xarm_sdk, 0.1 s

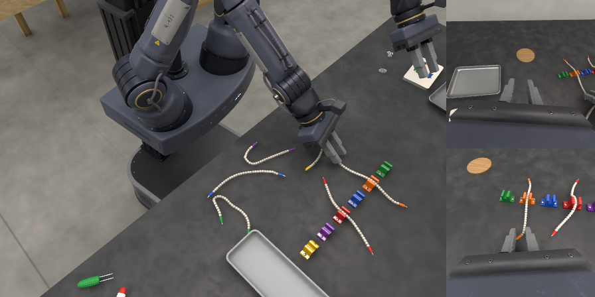R 546 -23 24, 69 7 -72, 10 -100 0, 20. L 617 242 147, 72 -27 -64, -35 -94 0, 27. Camera 640 -595 793, -35 44 -82, 79 61 -1
right.set_servo_cartesian([546.3, -22.7, 24.1, 179.9, -43.8, 5.6])
right.set_gripper_position(152)
left.set_servo_cartesian([617.0, 242.4, 147.0, -179.9, -49.9, -20.8])
left.set_gripper_position(205)

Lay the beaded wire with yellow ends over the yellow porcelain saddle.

right.set_servo_cartesian([542.5, -26.0, 47.4, 179.8, -43.8, 7.6])
left.set_servo_cartesian([617.2, 242.5, 146.8, -179.7, -49.8, -20.9])
